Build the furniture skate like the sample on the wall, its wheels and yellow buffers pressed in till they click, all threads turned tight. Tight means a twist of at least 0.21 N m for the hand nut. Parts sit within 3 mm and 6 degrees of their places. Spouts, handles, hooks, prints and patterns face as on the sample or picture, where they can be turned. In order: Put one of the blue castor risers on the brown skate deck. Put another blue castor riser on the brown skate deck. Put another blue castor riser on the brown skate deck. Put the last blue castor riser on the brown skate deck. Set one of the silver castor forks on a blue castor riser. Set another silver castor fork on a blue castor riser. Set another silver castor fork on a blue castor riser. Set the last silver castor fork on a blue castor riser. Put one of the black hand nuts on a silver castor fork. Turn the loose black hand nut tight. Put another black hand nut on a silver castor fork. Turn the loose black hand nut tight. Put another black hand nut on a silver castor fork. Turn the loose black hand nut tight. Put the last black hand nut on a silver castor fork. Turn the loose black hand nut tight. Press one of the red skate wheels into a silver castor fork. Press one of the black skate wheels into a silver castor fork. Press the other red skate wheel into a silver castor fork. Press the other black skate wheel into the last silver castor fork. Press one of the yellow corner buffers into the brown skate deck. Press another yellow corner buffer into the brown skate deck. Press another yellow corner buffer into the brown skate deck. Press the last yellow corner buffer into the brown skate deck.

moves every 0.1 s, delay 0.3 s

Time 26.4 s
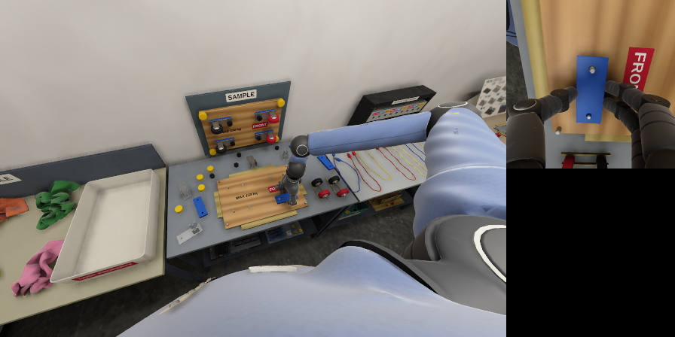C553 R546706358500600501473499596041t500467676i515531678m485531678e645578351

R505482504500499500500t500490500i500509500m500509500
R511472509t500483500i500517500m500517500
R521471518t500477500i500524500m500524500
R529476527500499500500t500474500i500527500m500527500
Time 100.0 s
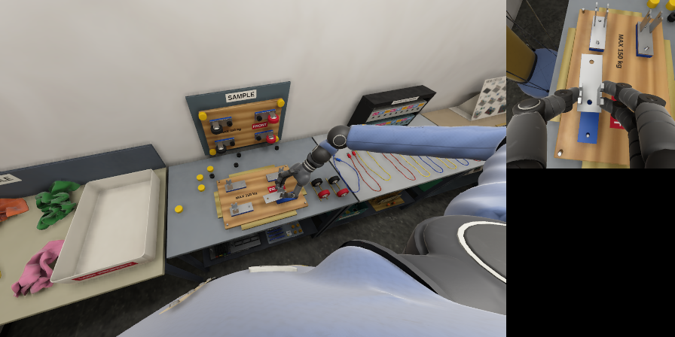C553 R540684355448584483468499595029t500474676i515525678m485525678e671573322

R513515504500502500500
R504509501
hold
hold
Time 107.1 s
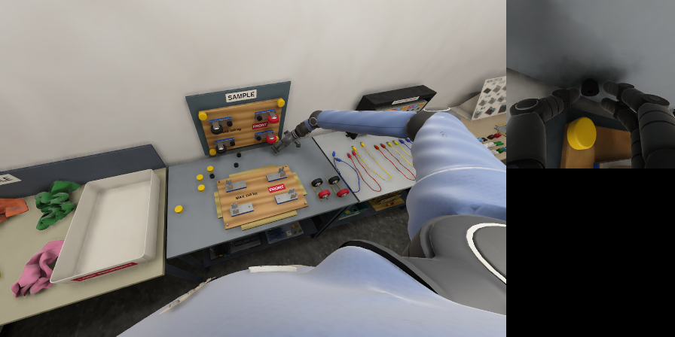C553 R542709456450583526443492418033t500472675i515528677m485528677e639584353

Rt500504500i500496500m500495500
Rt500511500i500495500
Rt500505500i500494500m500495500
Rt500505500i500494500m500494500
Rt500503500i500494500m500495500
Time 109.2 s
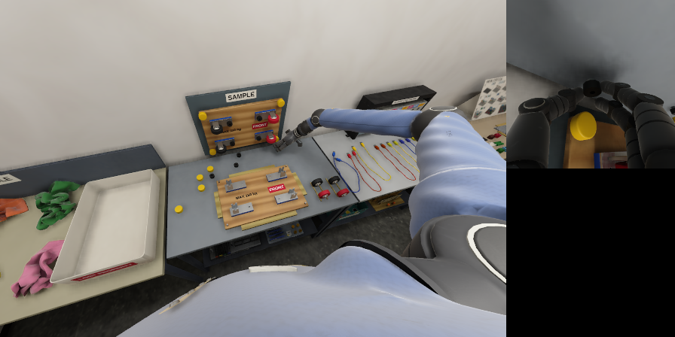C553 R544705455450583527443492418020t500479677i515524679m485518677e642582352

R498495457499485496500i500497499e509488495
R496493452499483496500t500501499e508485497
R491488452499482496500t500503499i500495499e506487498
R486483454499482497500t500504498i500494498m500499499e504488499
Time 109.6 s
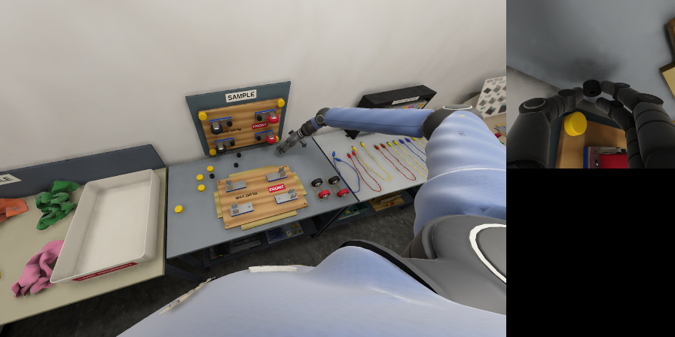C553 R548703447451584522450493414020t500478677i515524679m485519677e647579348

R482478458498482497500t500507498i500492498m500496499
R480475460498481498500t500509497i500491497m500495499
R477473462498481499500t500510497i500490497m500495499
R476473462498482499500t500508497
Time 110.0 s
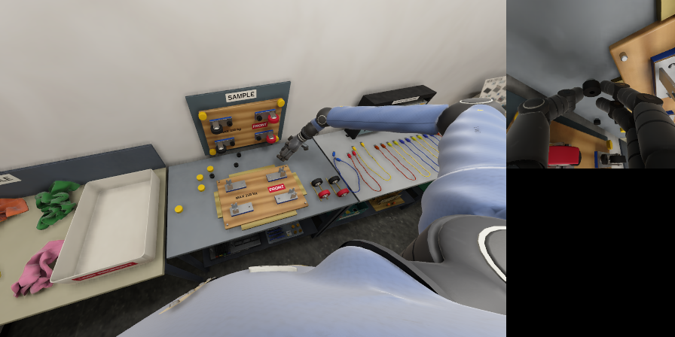C553 R545698427451587509473495404021t500478677i515523679m485520677e651572346

R475475463498481500500t500506498i500492497m500500499
R475480463497479501500t500503499i500493498m500502501
R477490467497477502500t500502499i500494498m500504501e482494517
R479502472497477503500t500501500i500495499e478498519
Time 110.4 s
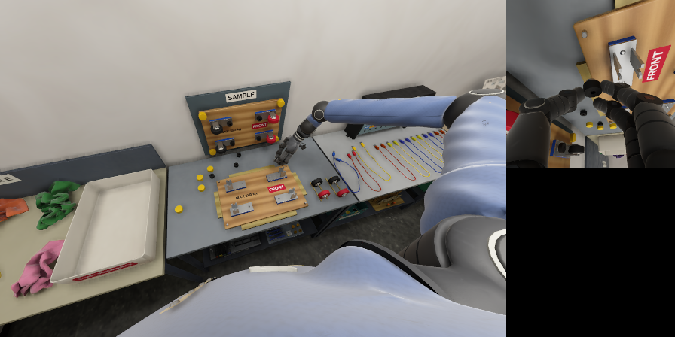C553 R536688410453588495499494400016t500480676i515524679m485515676e651566347

R484516479497478504500m500503501e476506518
R489526486498480504500i500494498e474512518
R494527492498485504500t500504499i500493498m500499500e477512515
R497522496499491503500
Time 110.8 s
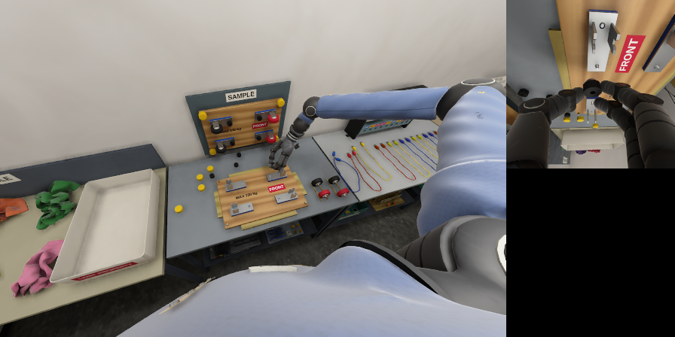C553 R527683396455586478531492405019t500479676i515524679m485517677e645563354

R499511498500496501500t500504499i500495499m500499500
Rt500503499m500501500
Ri500496499
Rt500502500
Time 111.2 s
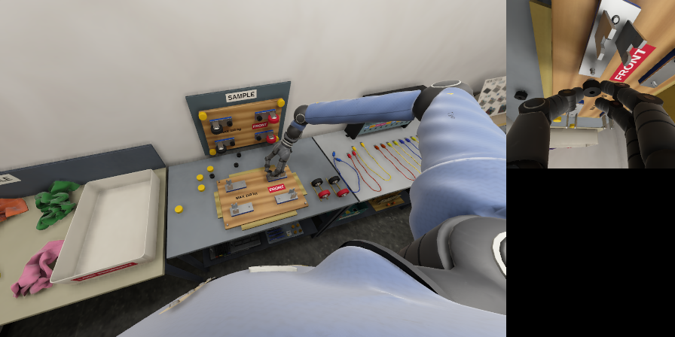C553 R524695391456583465553492415019t500479677i515523678m485518677e636568359

Rt500501500i500496499m500502501
R500501499498500498500
R501503499496500496500
R500503499497500497500i500497499
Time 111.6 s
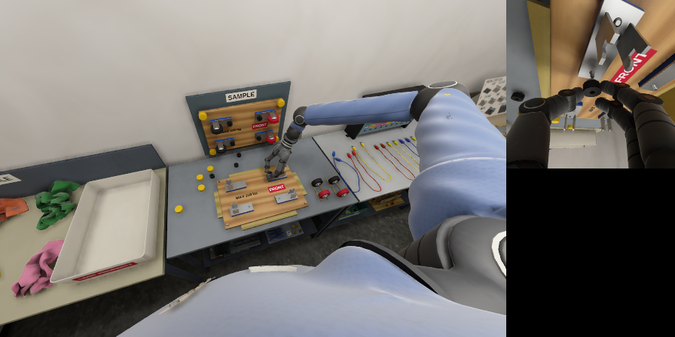C553 R524696391456583465553492416020t500479677i515523679m485519677e635568360

R500503500
R500504498
R500505498500500499500
R499505499
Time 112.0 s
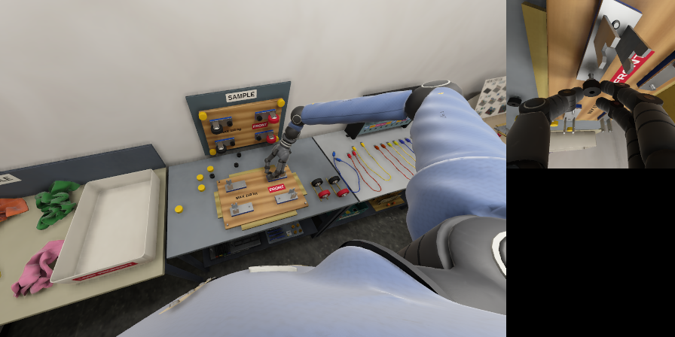C553 R525697391459583462553487416021t500478677i515523679m485520678e632569362

hold
hold
hold
Ri500498500
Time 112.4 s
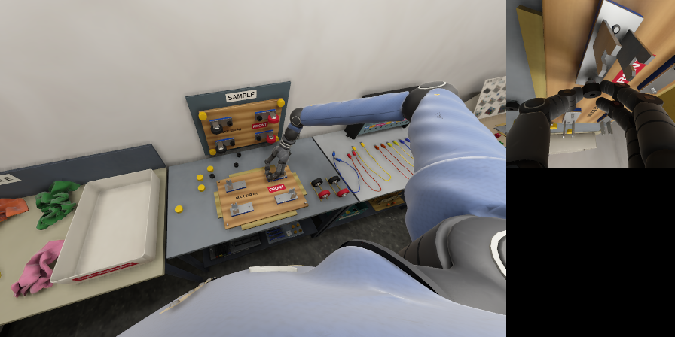C553 R525700391460583461553486416021t500478677i515523678m485520678e631570363

R499499499t500501500i500499500
Rt500499500i500501500m500501500
Rt500497500i500502500m500503500
R500498499t500496500i500504500m500504500
Rt500494500i500505500m500505500
R499496498504500496500t500495499i500503499m500505500
R499495498509500491500i500500499
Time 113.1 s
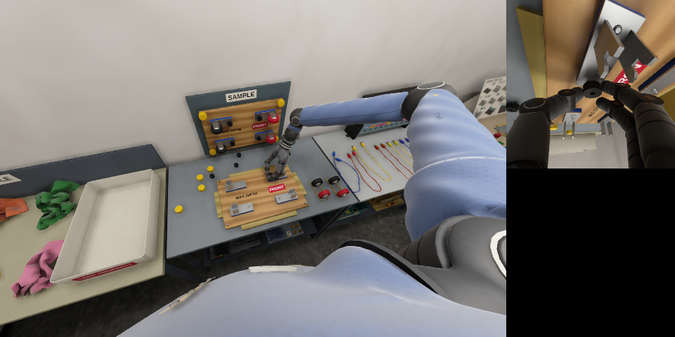C553 R525700391460583461553486416023t500477677i515525679m485521678e631570363

R499495498511500488500
R499496497511500488500
R498497498511499488500i500499500
R499498498511499488500
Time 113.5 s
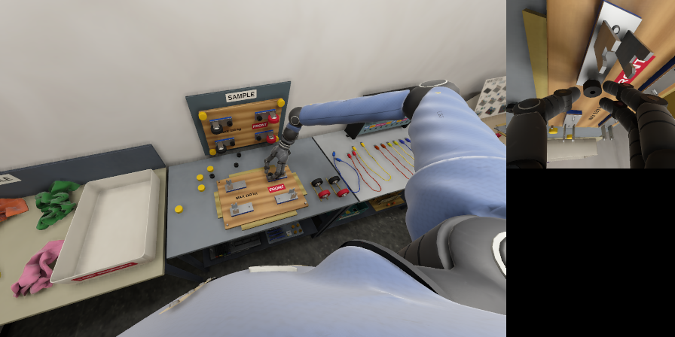C553 R525699391465588467552489415033t500472677i515529678m485526678e631568363

R499498498511500488500
R499499498511500488500e482493511
R499501497511500489500
R499501497511499489500
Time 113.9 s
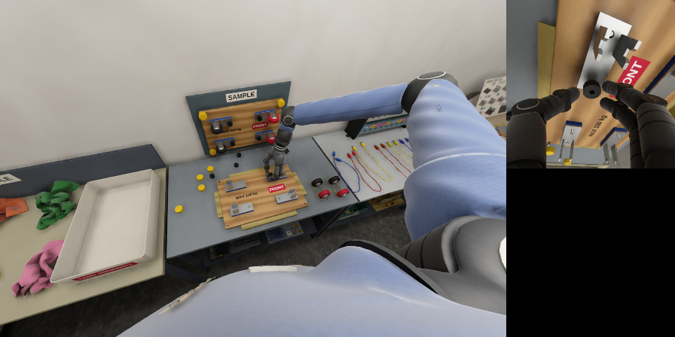C553 R525699391481597482551494414034t500471676i515528678m485527678e627564366

R499499498507495493500
R498497498503488497500
R499497499500476499500e496491503
R499497498500465500500
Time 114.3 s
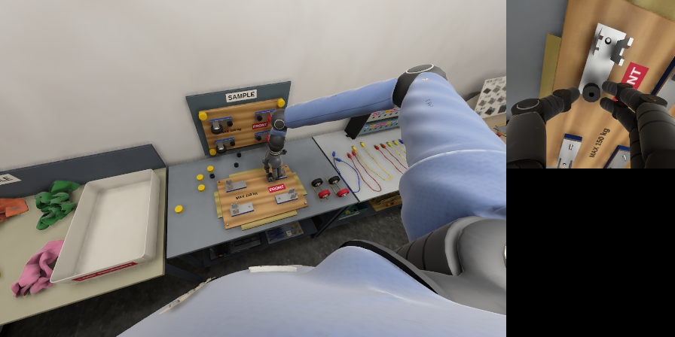C553 R526700391498600498551500414034t500471676i515527678m485527678e620561370

R499496498500458500500
R499497498500454499500e495490503
R498498498500453499500
R498498498500452500500
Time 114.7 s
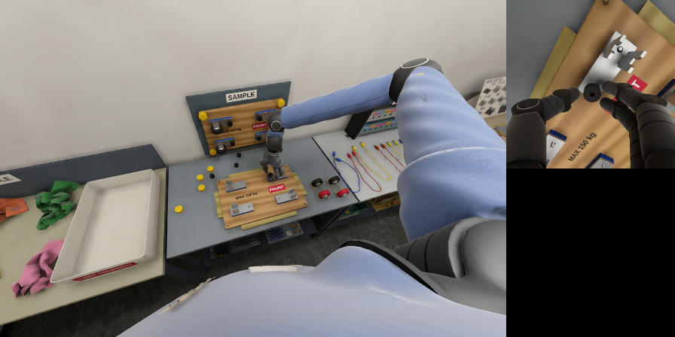C553 R526699391500600500577500436034t500471676i515527678m485527678e617558372

R500499497500452500500e494487504
R500499498500453500500
R500500498500453499500
R499500499500452499500
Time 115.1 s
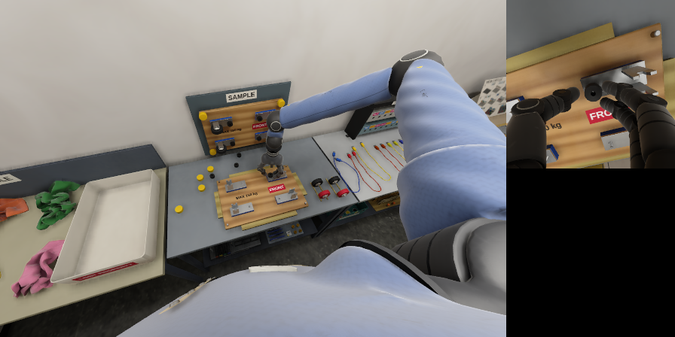C553 R526699391500600500600500501034t500471676i515527678m485527678e615554373

R500501499500452499500e490490504
R500500499500456500500
R500499499500473500500
R500500498500490500500
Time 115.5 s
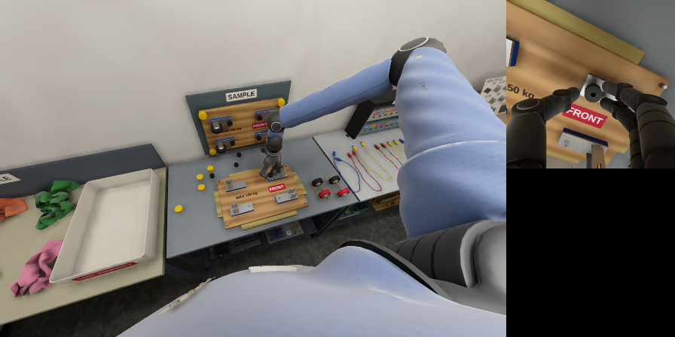C553 R526699390500600500574500567034t500471676i515527678m485527678e611547375

hold
hold
R499498499500502500500t500504500i500496500m500496500
R499499499500503500500i500495500m500495500
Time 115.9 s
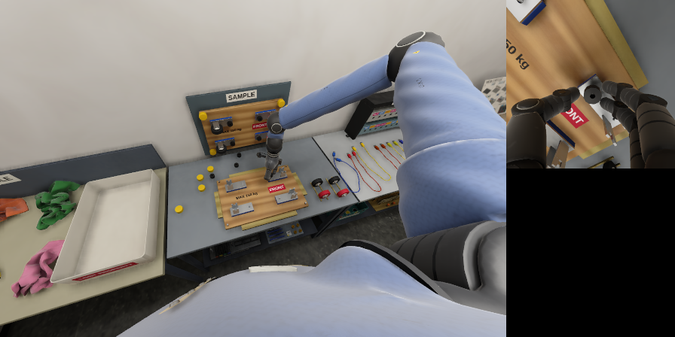C553 R526700390500600500540500592034t500471676i515527678m485527678e609545376

R499499498500507500500t500504500m500495500
R499499498500513500500t500504500i500495500m500495500
R499498499500524500500t500504500i500495500m500499500
R499499499500535500500t500504500i500499500e514522495
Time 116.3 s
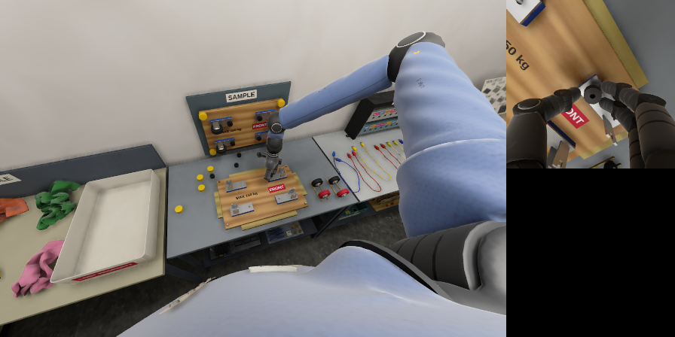C553 R526700390500600500542500591028t500474676i515525678m485524678e609545376

R498499499500543500500t500504500i500501500
R499499499500547500500t500504500
R499498500501548500500t500501499i500497499m500497499
R500499499501549500500t500507497i500491497m500492497
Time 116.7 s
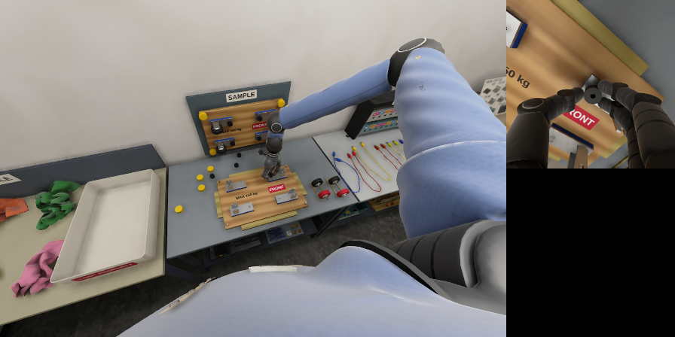C553 R526700390500600500570500571021t500478676i515521678m485523679e612549375

R500499499500549500500t500514494i500486495m500488496
R499499499500549501500t500517493i500485495m500487496
R499498499500549500500m500489496e507512496
R500498499500549500500
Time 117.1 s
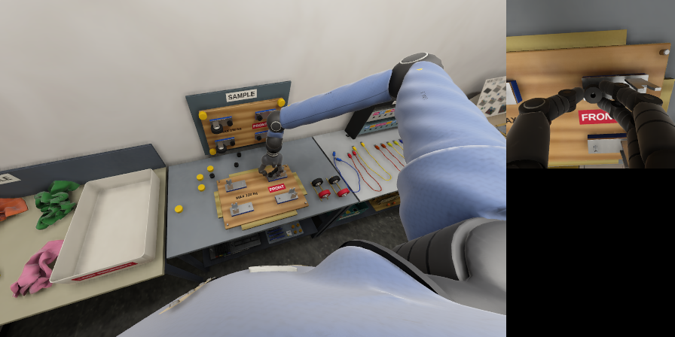C553 R526699391500600500600500507020t500479676i515522678m485521678e616556373

R500498499500550500500m500491497
R500498498500550500500e506510496
R500498498500548500500e503505498
R500498498501545500500e502501499
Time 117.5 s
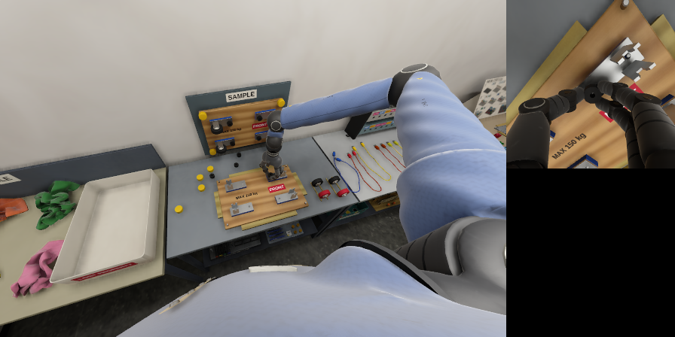C553 R526700391500600500578500438017t500480676i515520678m485519677e618562371

R500498498501544500500
R500498497500546500500
R500498497500548501500e504511496
R500498497500548501500
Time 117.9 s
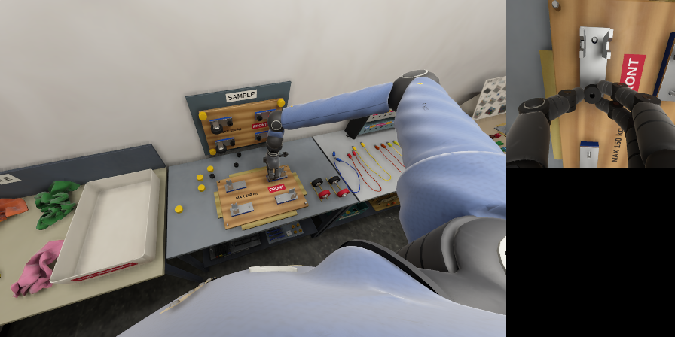C553 R526700391500600500517500402017t500480676i515520678m485519677e620565370

R500498497500549500500
R499498497500549500500e503509497
R499498497500549500500
R499498496500549500500
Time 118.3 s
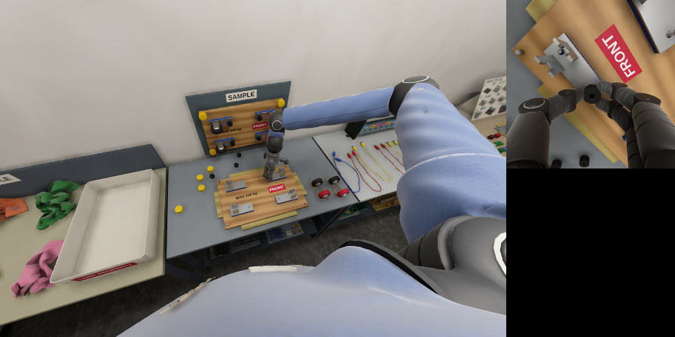C553 R527700391500600500449500414017t500479676i515519678m485518677e622569368

R499498496500549501500e503510496
R499498496500548501500e504508496
R498498497500548500500e504510496
R498498497500547500500
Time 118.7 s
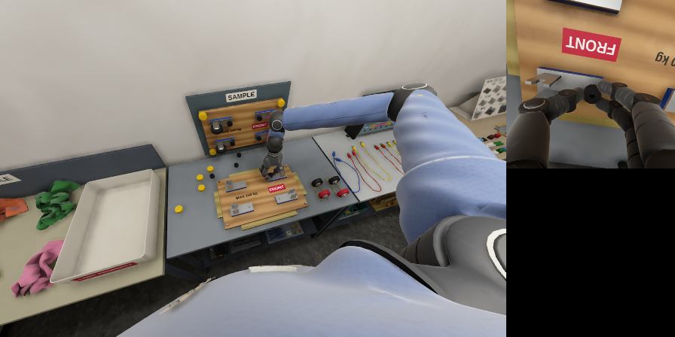C553 R527700391500600500404500471017t500479676i515519678m485519677e623574367

R497498497500547500500e502509497
R497498497500547500500
R497498497500547500500
R497498497501546501500e502507497
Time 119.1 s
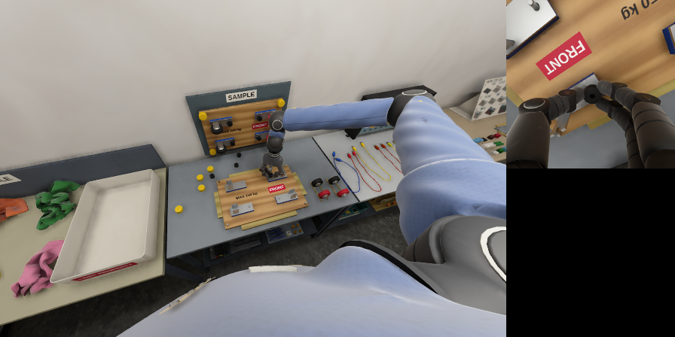C553 R527700391500600500409500542017t500480676i515519678m485519677e624578365

R497498498501546501500
R498498498500545500500
R498498498500529500500
R498498499500511500500
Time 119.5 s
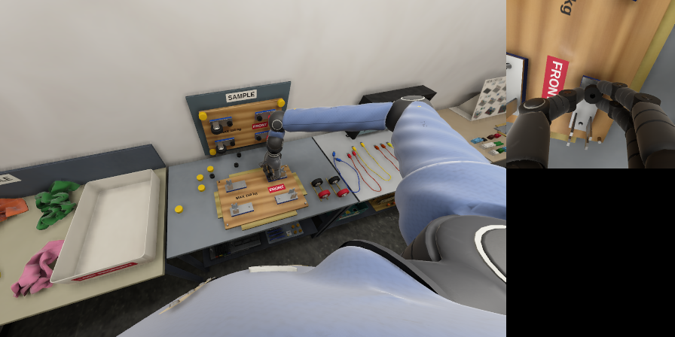C553 R526700390500600500458500591017t500480676i515519678m485519677e625581364

Rt500515494i500489496m500492497
Rt500513495i500490497m500493498
Rt500511495i500491497m500494498
Rt500511496
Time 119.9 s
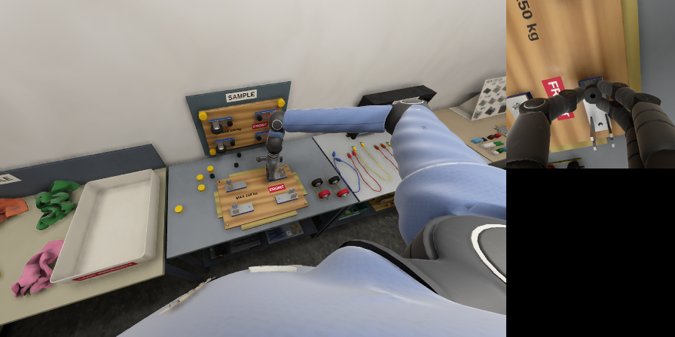C553 R526700390500600500501500600017t500480676i515520678m485519677e625583363

Rt500506498i500495498m500497499e500497501
R499499499t500501500i500499500m500499500e500493502
Rt500499500i500501500m500501500e498492503
R499499499500498500500t500497500i500502500m500503500e499491503
R499498498500491500500t500497500i500504500m500504500e500492502
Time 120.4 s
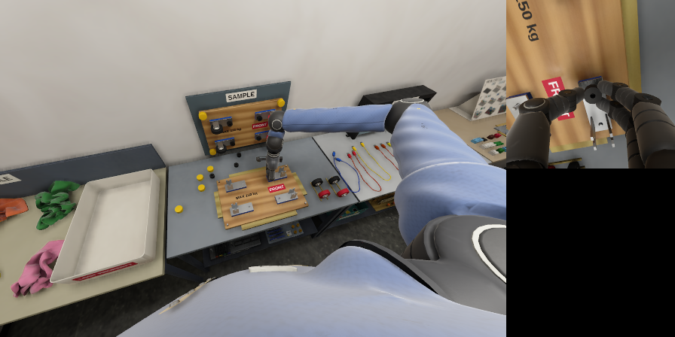C553 R526700390500600500501500600018t500480676i515520678m485520678e625583364

R499497499500479500500
R500497499500467500500t500498500e499492502
R501497499500459500500
R500496499500454499500
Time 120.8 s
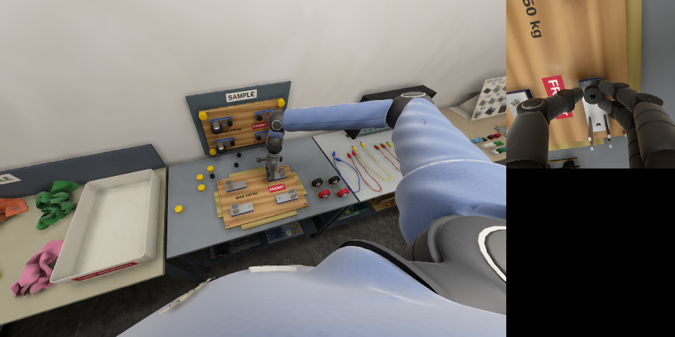C553 R526700390500600500491500600024t500477676i515523678m485523678e624579365

R500496500500453499500e498491503
R500497500500453500500t500499500e499491502
R500497500500453500500
R500497500500452499500t500499500e498490503
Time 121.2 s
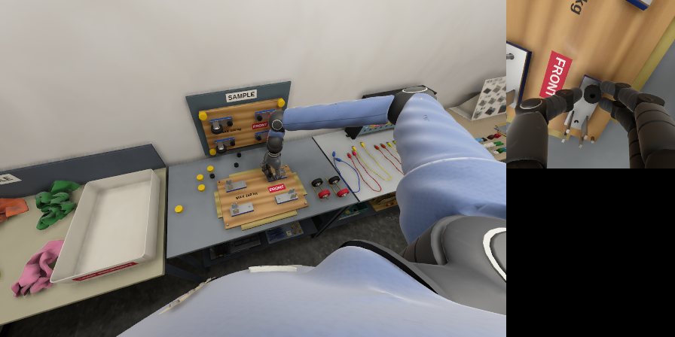C553 R526699390500600500434500575027t500475676i515525678m485524678e624575366

R499497499500452499500t500499500
R499497500500453500500
R500498500500453500500e498492502
R500498500500452499500
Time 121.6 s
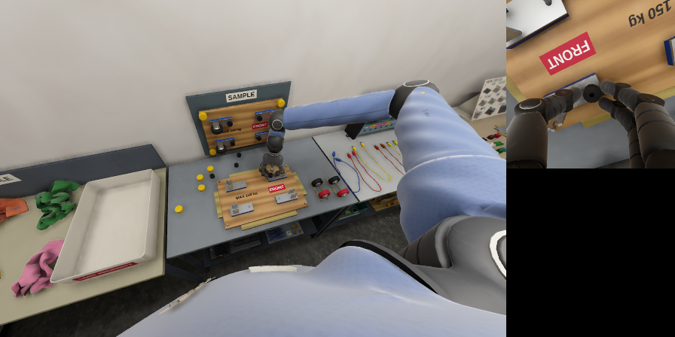C553 R527699391500600500401500513028t500474676i515525678m485524678e623571368

R498498500500452499500e495491504
R498499499500453500500
R499498499500453500500
R499498499500454499500
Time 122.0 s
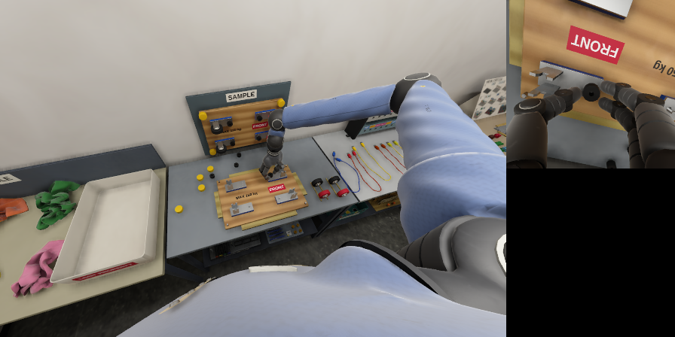C553 R527698391500600500417500444028t500474676i515525678m485524678e621566369

R498498499500456499500
R498498499500455500500
R499499499500454500500
R498499499500452500500
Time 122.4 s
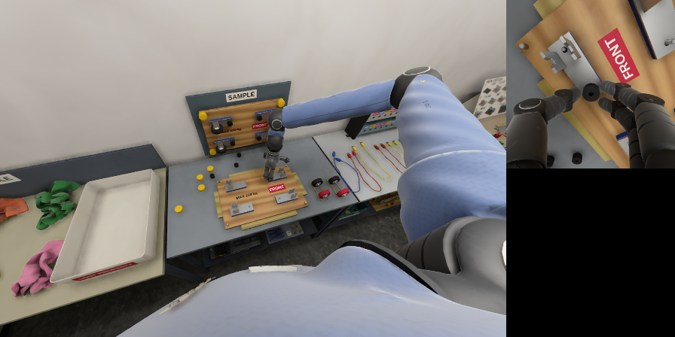C553 R526698391500600500473500404028t500474676i515525678m485524678e620563370

R498498499500451500500e493488504
R499498498500451499500
R498498498501450500500
R498500498500450500500
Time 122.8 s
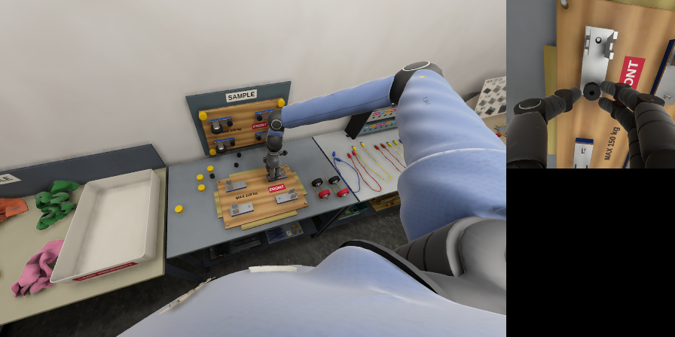C553 R526698391500600500542500409028t500474676i515525678m485524678e618560371

R499500498500450499500e493489504
R499500498500450499500
R499500498500451500500
R499500498500451500500e494489503
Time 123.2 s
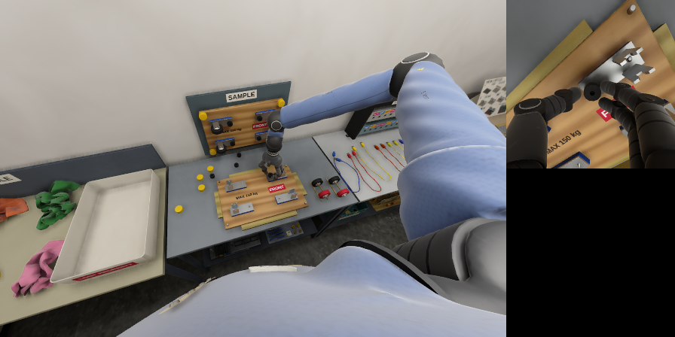C553 R525699391500600500593500462028t500474676i515525678m485524678e616555373

R500500497500450500500
R500499498500450500500
R500501498500450499500e490489504
R500500499500454499500
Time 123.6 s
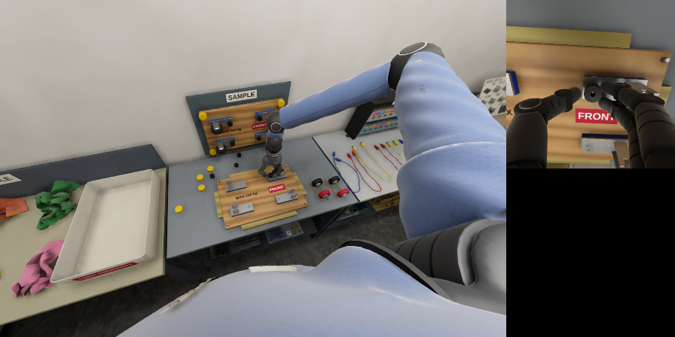C553 R525700390500600500593500536028t500474676i515525678m485524678e612550374

R499499499500471500500
hold
hold
hold
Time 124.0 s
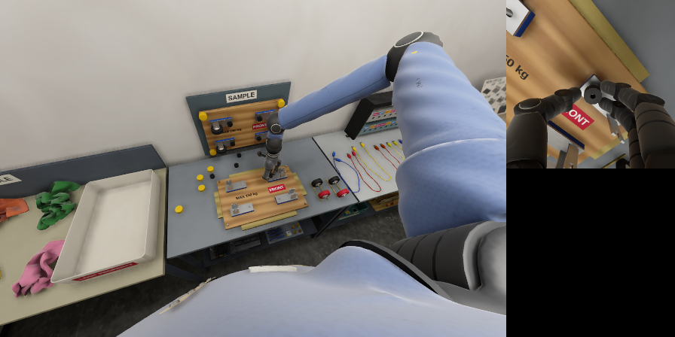C553 R526701390500600500549500587028t500474676i515525678m485524678e608545376

Rt500505500i500495500m500495500
R499499499500502500500e505511498
R499499499500507500500i500495500m500495500e511517496
R499498499500513500500t500505500i500495500m500501500
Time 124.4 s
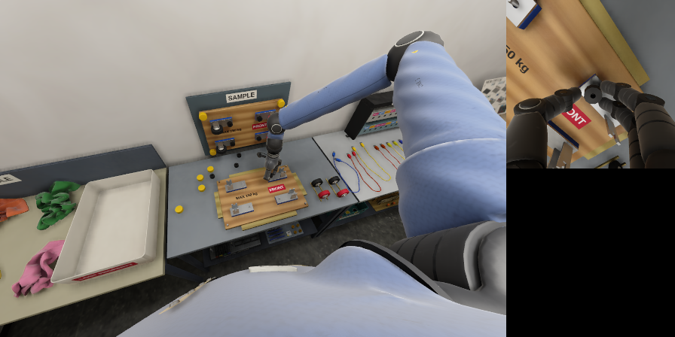C553 R526701390500600500546500589028t500474676i515525678m485525678e608544376

R499498499500524500500t500505500i500500499
R499499499500535500500t500502499i500497499m500496499
R499499499501543500500t500508496i500493497m500490497
R500499500501547500500t500513494i500486496m500485496
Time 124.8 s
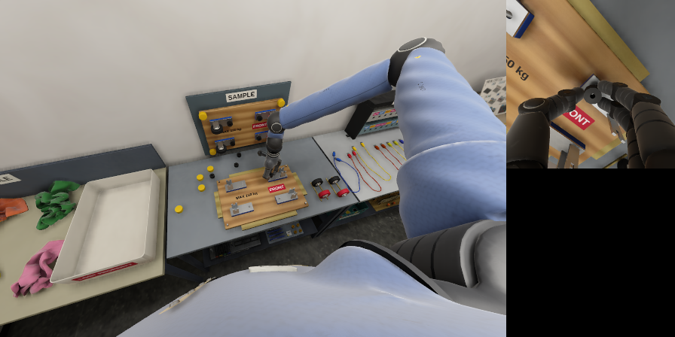C553 R526700390500600500558500581020t500479677i515520679m485523679e611548375

R499499499500548500500t500516493i500486495m500486495
R499498499500548500500i500486495e506512497
R499498499500548500500t500516493m500488496
R499498498500549500500
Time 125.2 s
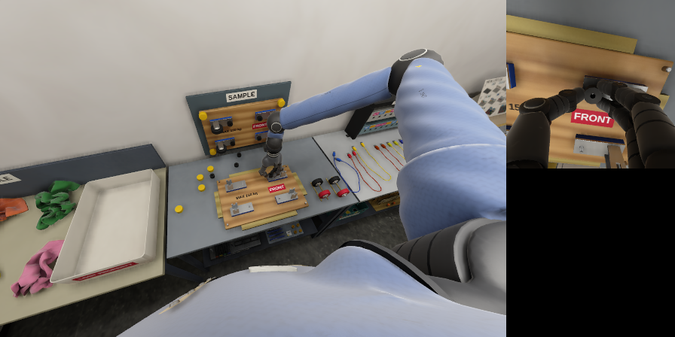C553 R526700391500600500596500529016t500480676i515519678m485520678e614553374

R500498498500549501500e508513495
R500498498500548501500
R500498498500548500500
R499498498500549500500e506513496
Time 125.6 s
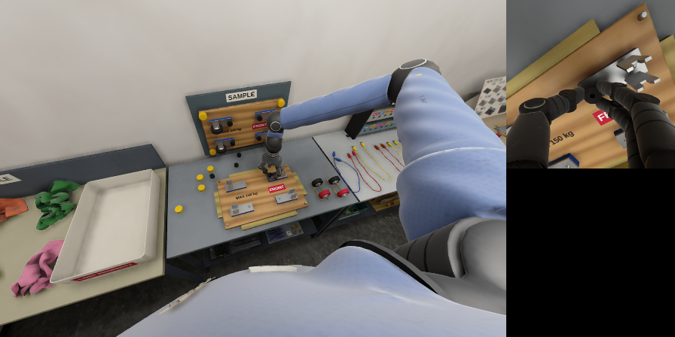C553 R526700391500600500590500457016t500480676i515518678m485519678e616559372

R499498498501548500500
R499498498501546500500e505507497
R499498498500545500500e502502499
R499498498500546501500
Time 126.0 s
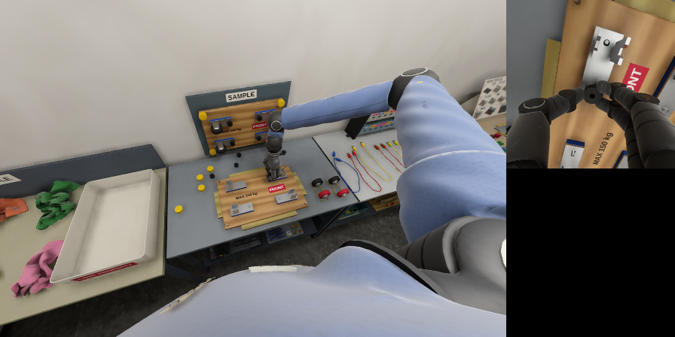C553 R526700391500600500538500408016t500480676i515518678m485519678e619564370

R499498498500548501500e503508497
R499498497500549500500
R499498497500548500500
R499498497500548500500e505510496
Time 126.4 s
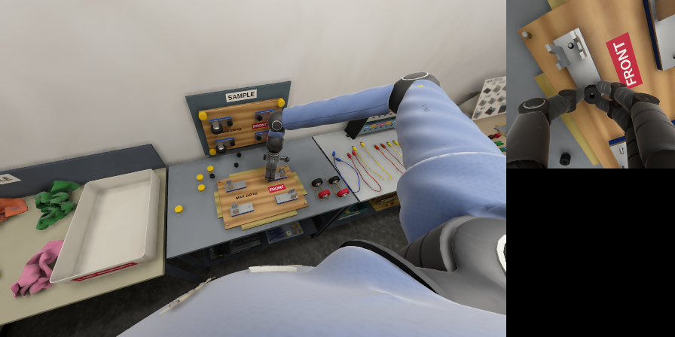C553 R527700391500600500470500405016t500480676i515518678m485519678e621566369

R499499497500549501500
R499498497500549500500
R499498497500548500500e503508497
R498499497501548500500
